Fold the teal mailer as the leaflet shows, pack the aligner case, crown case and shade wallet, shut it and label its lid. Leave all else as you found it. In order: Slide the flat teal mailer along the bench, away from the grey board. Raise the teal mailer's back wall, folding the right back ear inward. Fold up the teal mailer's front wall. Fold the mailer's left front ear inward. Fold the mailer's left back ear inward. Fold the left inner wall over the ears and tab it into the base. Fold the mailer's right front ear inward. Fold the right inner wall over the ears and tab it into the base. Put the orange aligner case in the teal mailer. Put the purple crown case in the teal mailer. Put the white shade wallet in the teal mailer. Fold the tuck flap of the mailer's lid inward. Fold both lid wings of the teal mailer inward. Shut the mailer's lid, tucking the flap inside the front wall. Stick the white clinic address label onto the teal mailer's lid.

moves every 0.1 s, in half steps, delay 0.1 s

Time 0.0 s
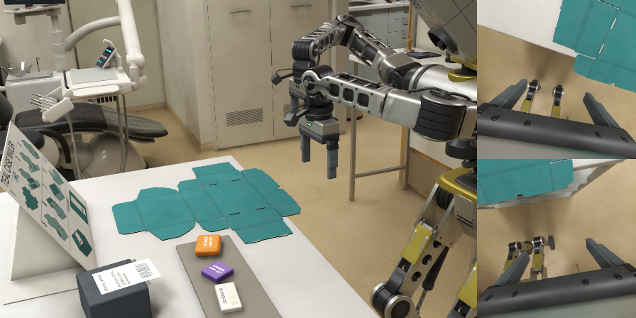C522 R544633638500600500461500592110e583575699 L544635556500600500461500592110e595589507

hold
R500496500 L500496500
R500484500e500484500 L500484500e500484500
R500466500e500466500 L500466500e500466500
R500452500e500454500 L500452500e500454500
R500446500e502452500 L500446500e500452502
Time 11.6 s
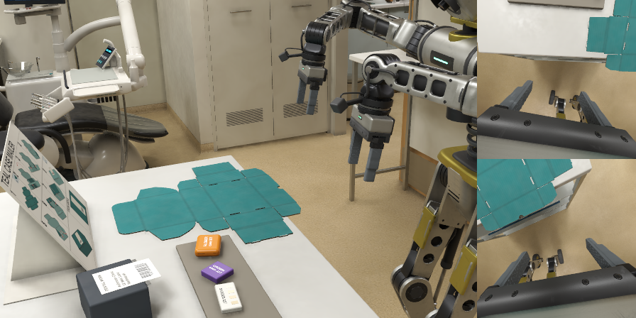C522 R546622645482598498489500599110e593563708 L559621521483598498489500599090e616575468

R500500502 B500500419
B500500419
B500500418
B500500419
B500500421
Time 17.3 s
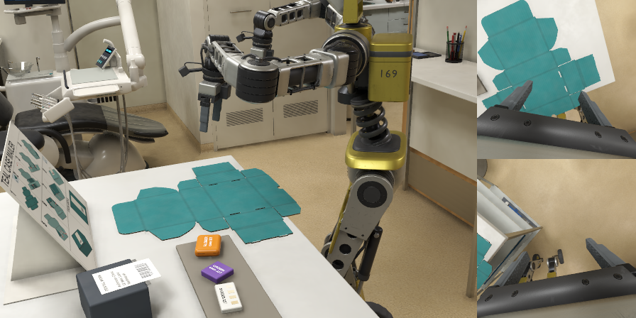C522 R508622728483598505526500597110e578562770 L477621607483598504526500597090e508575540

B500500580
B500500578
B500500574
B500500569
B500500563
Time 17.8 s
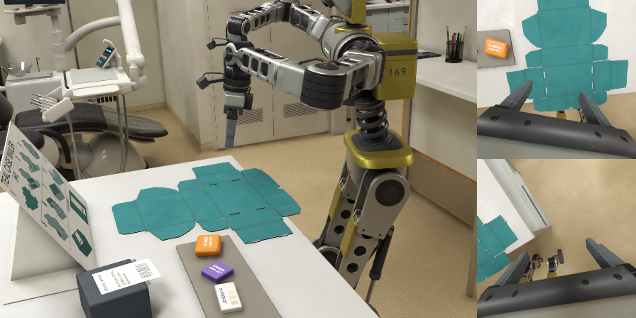C522 R487622701482598500497500600110e541562761 L492621576482598499497500600090e541575521

B500500556
B500500548
L500500502 B500500539
R502500502 B500500529
L498500502 B500500518
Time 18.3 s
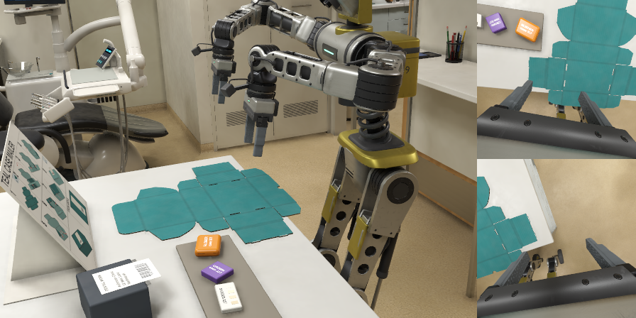C522 R478622682483598497478500598110e519562750 L505621560483598496478500598090e566575514

B500500508
R500500502 L498500501
L500500502
hold
hold
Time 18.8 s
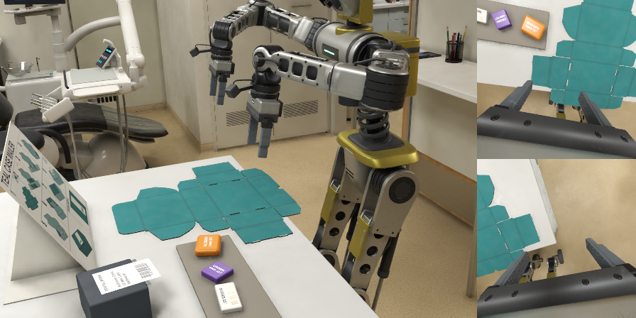C522 R477622680483598496476500597110e516563748 L507621558483598496476500597090e570575513

hold
R470514487499498498493 L489534530500496500500
R441530473499494494485 L477568562500494500500
R423538469500492492500 L472586575500492500500
R425536468498492493493 L472584574500492500500
R429532469497494495500 L476582573502492500500
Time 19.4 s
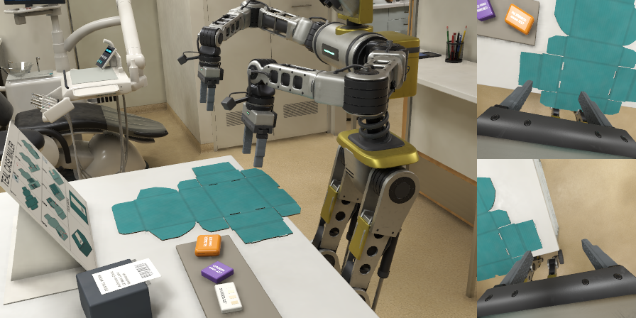C522 R467627675487599495473501596095e508563741 L503633569483598495472501596090e560579517

R427534468497494495492e458510443 L475582570502492500500e432534543
R425534468498492493500e460512437 L471588551
R433532472499494494500 L470588530500498500500
R459520482499496498500 L483558512
R485506492 L495520503
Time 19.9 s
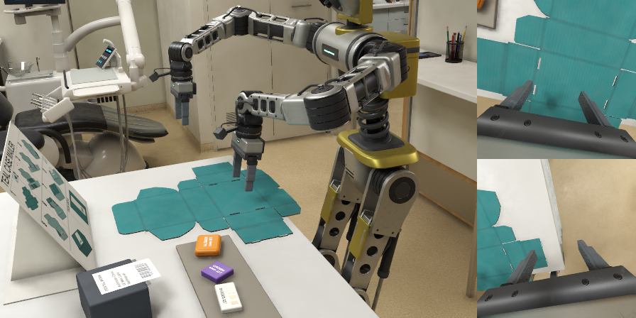C522 R448636667494600493467505594080e497567725 L496656584484599494467500594090e543589528

hold
hold
hold
L498522500500498502500
R500500502 L498544500
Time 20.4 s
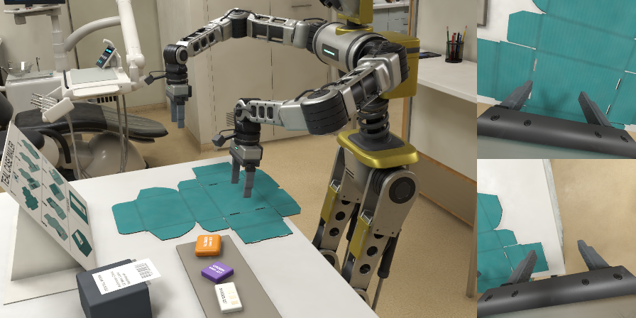C522 R446637666494599492466505594080e496568723 L495659584484599494467500594090e543591528

L500550500
L500542500
L500536500
R499502498 L497534503
R490518483 L485536521
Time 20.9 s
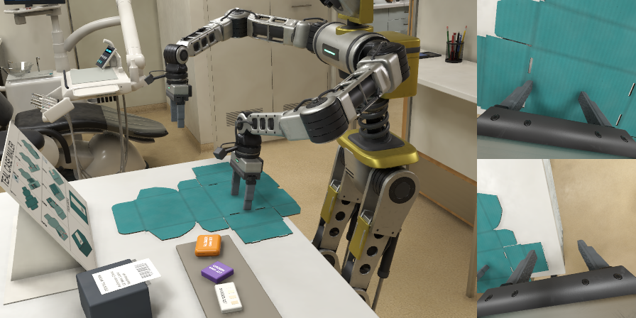C522 R446636666493599492466505594080e496568723 L495668584483598494466500594090e543595530

R481534469499500498497 L467536542e461518542
R476540463 L458538556e452518554
R475540465499500498500 L457538560
R478538464499500498500 L459538560
R476538461497500497500 L459538558
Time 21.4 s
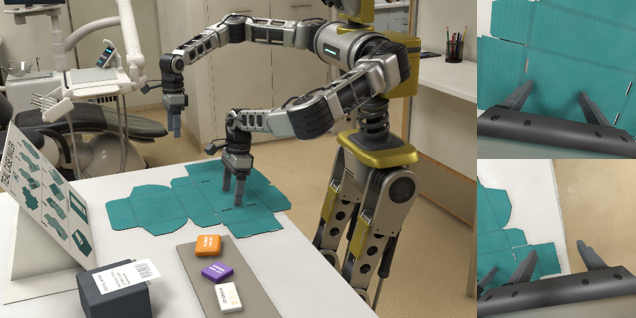C522 R443643659494599491466506594077e493572715 L487668593483598494466500594090e535596538

R477538459 L459538558
R478538462498500500497 L457538558
R476538463499498498500 L463536553
R475538465 L468534546
R480534471498500500500 L481532526
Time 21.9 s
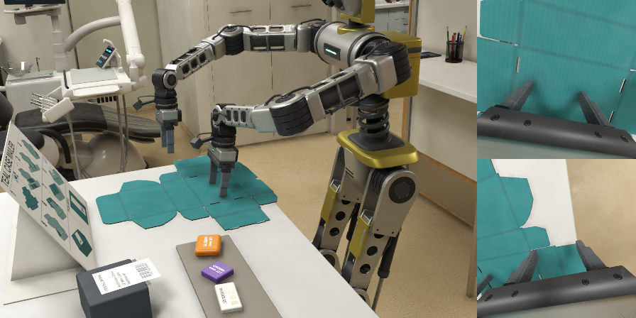C522 R438653649496599489466509594074e490580703 L477668607483598494466500594089e526599552

R485524478498500500500 L496528507
R490514489 L502526500
R495506497
hold
hold
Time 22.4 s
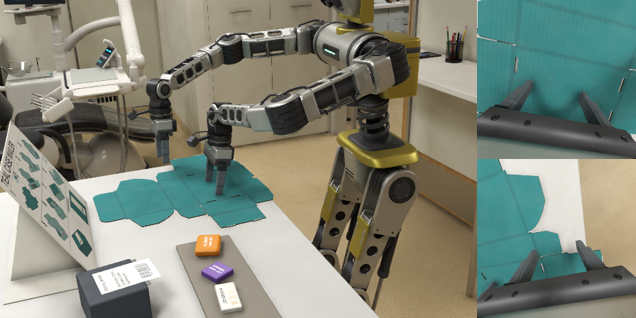C522 R435658644497599488466510594074e489584696 L475668610483598494466500594090e525599555

hold
hold
R496504501
R494504501
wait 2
R498504500
hold
L502516500e500500500
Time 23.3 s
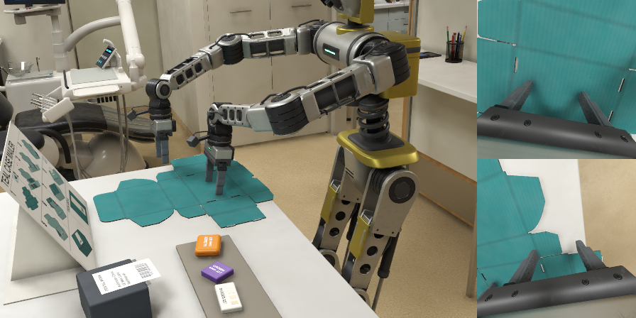C522 R435658644497599488466510593074e489584695 L475668610483598494466500594090e525599555

L502498499e499490496
L497488487500498498500
L488486464500494500500
L487498458500492500500
L490514471
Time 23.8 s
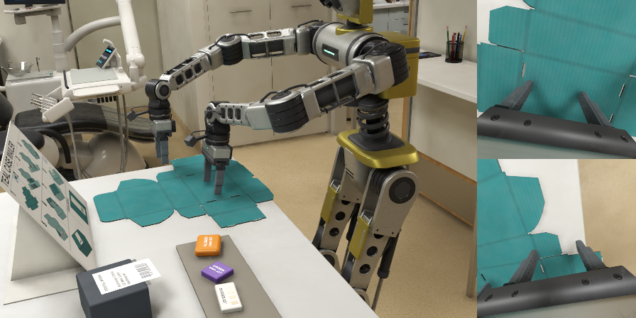C522 R434658644497599488466510593074e489585695 L474666605484598493464500593090e525597553

L495526488
L499530498
R499502498 L497534512
R496504493500496500500 L491534537
R492504492499494498500 L491532547
